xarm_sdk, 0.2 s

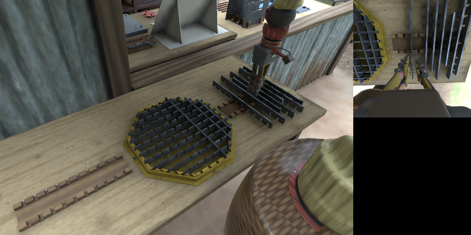R 482 -269 129, 0 0 -100, 10 -100 0, 18. Base. Camera 13 376 662, 61 -38 -69, -50 -86 3
arm.set_servo_cartesian([481.8, -268.7, 129.0, 179.7, -0.3, 5.6])
arm.set_gripper_position(116)
base.move(0.0, 0.0, 0.0)

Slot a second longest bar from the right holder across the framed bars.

arm.set_servo_cartesian([506.7, -266.5, 107.3, 179.7, -0.2, 5.6])
base.move(-0.2, 0.0, 0.0)
